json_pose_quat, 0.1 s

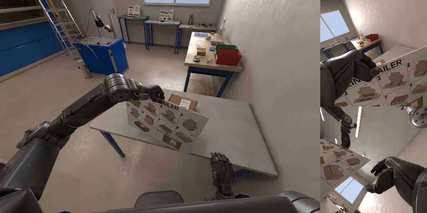R 259 -235 228, 100 -3 -8, 8 11 99, 35, tips 12 16 104, 17 63 106, 3 63 105, -11 64 103, -23 66 92. L 469 -33 366, -6 -47 -88, -83 51 -21, 0, tips 14 -38 102, 18 -48 104, 3 -47 103, -11 -46 102, -23 -48 91. Base. Camera 131 -5 702, 67 -5 -74, -7 -100 0
{"right": {"position": [0.259, -0.235, 0.228], "rotation": [0.512, 0.496, 0.541, 0.446], "gripper": 0.035, "thumb": [0.012, 0.016, 0.104], "index": [0.017, 0.063, 0.106], "middle": [0.003, 0.063, 0.105], "ring": [-0.011, 0.064, 0.103], "little": [-0.023, 0.066, 0.092]}, "left": {"position": [0.469, -0.033, 0.366], "rotation": [0.140, 0.453, -0.858, 0.198], "gripper": 0.000, "thumb": [0.014, -0.038, 0.102], "index": [0.018, -0.048, 0.104], "middle": [0.003, -0.047, 0.103], "ring": [-0.011, -0.046, 0.102], "little": [-0.023, -0.048, 0.091]}, "base": [0.000, 0.000, 0.000]}

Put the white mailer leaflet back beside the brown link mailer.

{"right": {"position": [0.259, -0.236, 0.227], "rotation": [0.512, 0.497, 0.541, 0.446], "little": [-0.024, 0.066, 0.092]}, "left": {"position": [0.463, -0.082, 0.346], "rotation": [0.124, 0.504, -0.829, 0.208], "thumb": [0.011, -0.059, 0.090], "index": [0.016, -0.027, 0.093], "middle": [0.003, -0.041, 0.100], "ring": [-0.010, -0.042, 0.100]}}
